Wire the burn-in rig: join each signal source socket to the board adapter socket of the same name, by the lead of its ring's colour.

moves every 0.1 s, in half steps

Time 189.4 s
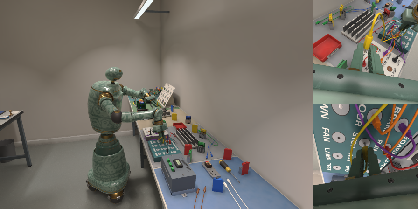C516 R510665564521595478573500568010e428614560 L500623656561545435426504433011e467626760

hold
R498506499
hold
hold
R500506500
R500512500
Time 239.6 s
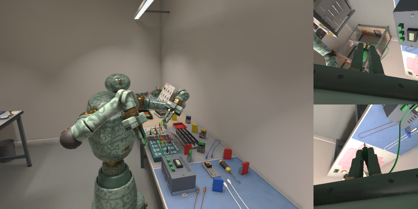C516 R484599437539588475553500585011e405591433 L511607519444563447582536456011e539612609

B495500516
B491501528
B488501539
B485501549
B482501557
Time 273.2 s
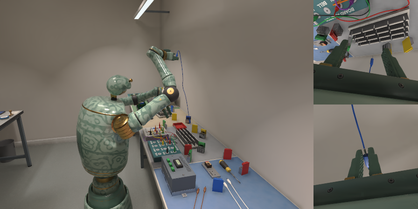C516 R535513580573517567432500574011e519559503 L524627596543588482538500592070e450606650

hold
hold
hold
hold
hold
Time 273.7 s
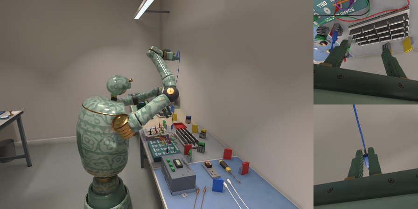C516 R535513580573517567432500574011e519559503 L524627596543588482538500592070e450606650

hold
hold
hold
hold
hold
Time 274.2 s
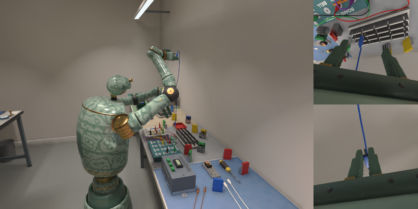C516 R535513580573517567432500574011e519559503 L524627596543588482538500592070e450606650

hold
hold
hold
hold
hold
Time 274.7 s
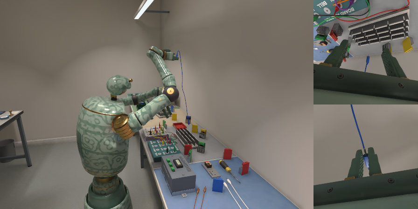C516 R535513580573517567432500574011e519559503 L524627596543588482538500592070e450606650

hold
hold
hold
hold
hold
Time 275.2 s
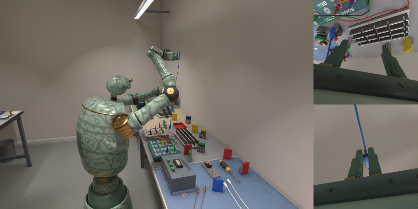C516 R535513580573517567432500574011e519559503 L524627596543588482538500592070e450606650

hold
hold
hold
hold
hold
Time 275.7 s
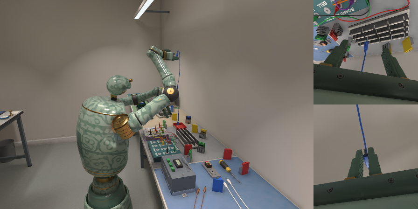C516 R535513580573517567432500574011e519559503 L524627596543588482538500592070e450606650

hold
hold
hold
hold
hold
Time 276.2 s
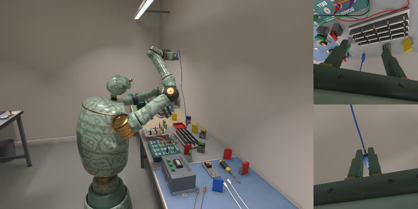C516 R535513580573517567432500574011e519559503 L524627596543588482538500592070e450606650

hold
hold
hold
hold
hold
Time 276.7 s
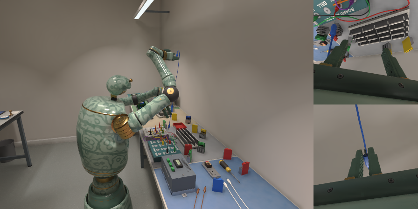C516 R535513580573517567432500574011e519559503 L524627596543588482538500592070e450606650

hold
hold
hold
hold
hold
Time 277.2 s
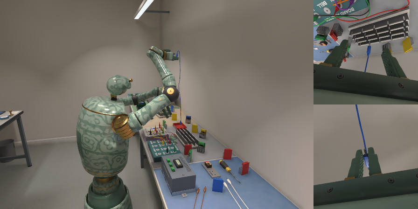C516 R535513580573517567432500574011e519559503 L524627596543588482538500592070e450606650

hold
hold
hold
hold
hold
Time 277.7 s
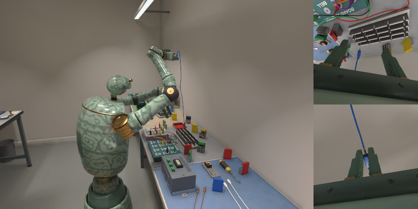C516 R535513580573517567432500574011e519559503 L524627596543588482538500592070e450606650

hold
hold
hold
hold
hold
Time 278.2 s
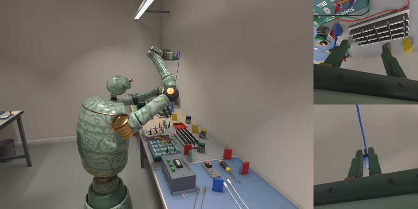C516 R535513580573517567432500574011e519559503 L524627596543588482538500592070e450606650

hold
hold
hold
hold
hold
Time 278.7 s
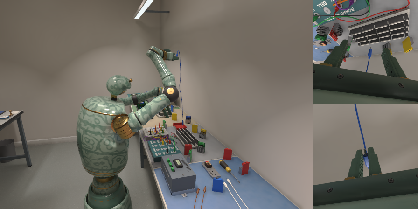C516 R535513580573517567432500574011e519559503 L524627596543588482538500592070e450606650

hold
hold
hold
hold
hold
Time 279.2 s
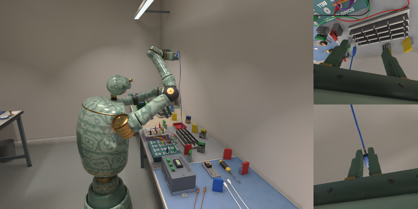C516 R535513580573517567432500574011e519559503 L524627596543588482538500592070e450606650

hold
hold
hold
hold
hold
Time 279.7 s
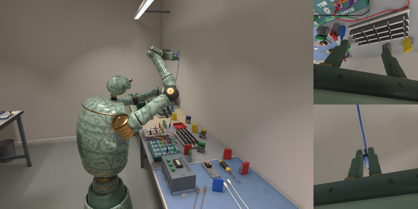C516 R535513580573517567432500574011e519559503 L524627596543588482538500592070e450606650

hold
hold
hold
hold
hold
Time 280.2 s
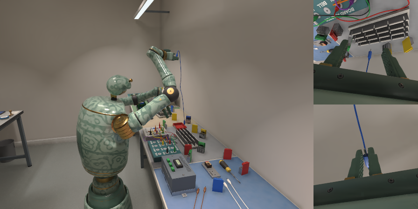C516 R535513580573517567432500574011e519559503 L524627596543588482538500592070e450606650

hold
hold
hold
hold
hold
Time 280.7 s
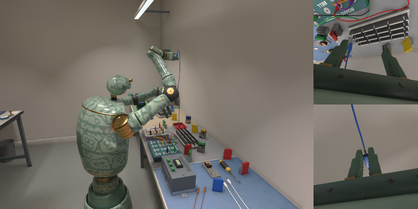C516 R535513580573517567432500574011e519559503 L524627596543588482538500592070e450606650

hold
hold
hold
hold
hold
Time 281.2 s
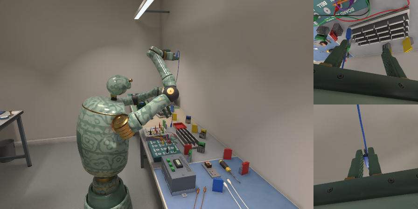C516 R535513580573517567432500574011e519559503 L524627596543588482538500592070e450606650

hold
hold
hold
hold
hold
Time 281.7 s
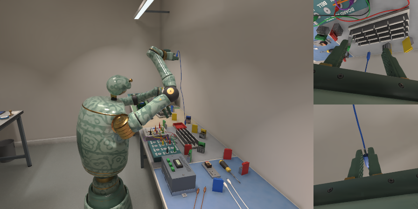C516 R535513580573517567432500574011e519559503 L524627596543588482538500592070e450606650

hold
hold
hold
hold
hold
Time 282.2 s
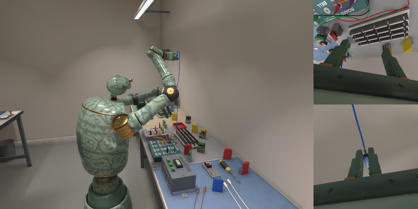C516 R535513580573517567432500574011e519559503 L524627596543588482538500592070e450606650

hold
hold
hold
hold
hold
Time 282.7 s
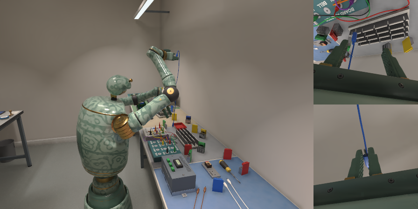C516 R535513580573517567432500574011e519559503 L524627596543588482538500592070e450606650

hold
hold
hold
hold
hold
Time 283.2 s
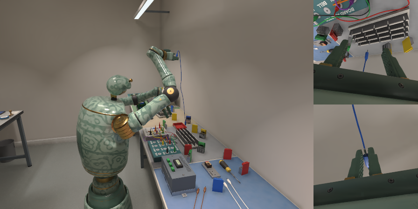C516 R535513580573517567432500574011e519559503 L524627596543588482538500592070e450606650

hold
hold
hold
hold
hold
